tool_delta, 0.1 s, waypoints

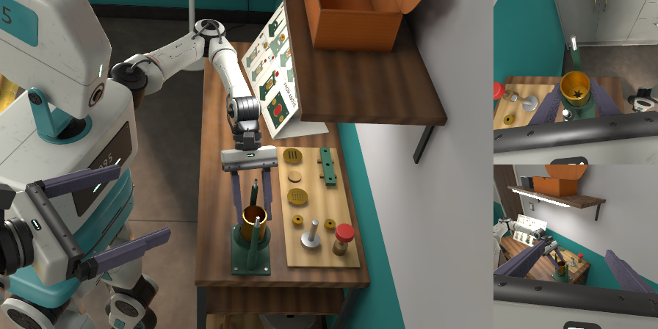R -123 619 488, 74 27 62, 63 7 -78, 128. L 88 1010 772, 14 75 -65, -98 1 -20, 58. Base. Camera 1154, 5 73 68, 100 -7 0

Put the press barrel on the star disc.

R499500500 L499501501501500499490 B500500500
